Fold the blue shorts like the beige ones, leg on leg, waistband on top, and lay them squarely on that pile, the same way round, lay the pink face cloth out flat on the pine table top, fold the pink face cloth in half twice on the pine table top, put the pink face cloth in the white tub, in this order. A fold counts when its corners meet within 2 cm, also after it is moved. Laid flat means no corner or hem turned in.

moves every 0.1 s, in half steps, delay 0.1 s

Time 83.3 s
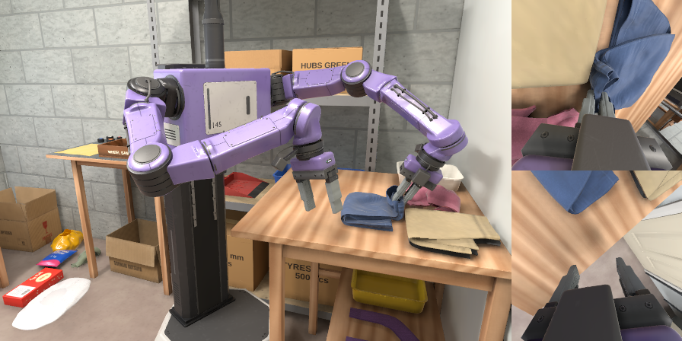C516 R541579444525597492564478426070e449548429 L602591485462589525415456528026e583507537

L515496494492500479506
L518496495492500474500
L520496493490500473500
L524498493489500471500
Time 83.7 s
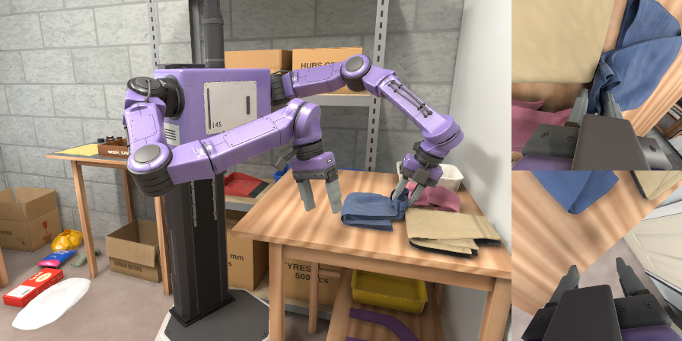C516 R541579444525597492564478426070e449548429 L604590484472594522410467530032e583502538

L527498490489500471500e500470517
L530498491489500471500
L529498489492500474500
L523498491493500480500
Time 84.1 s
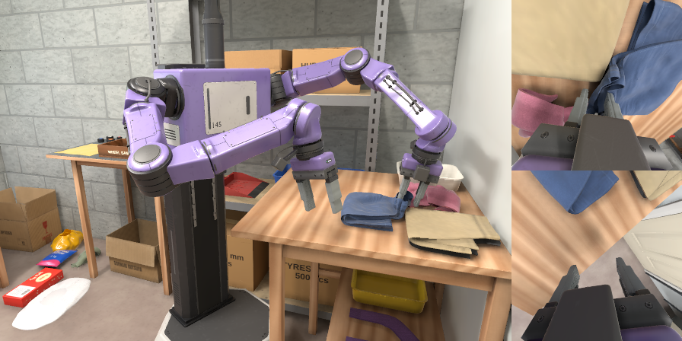C516 R541579444525597492564478426070e449548429 L608590483487598517407483531032e583497541

hold
hold
hold
hold
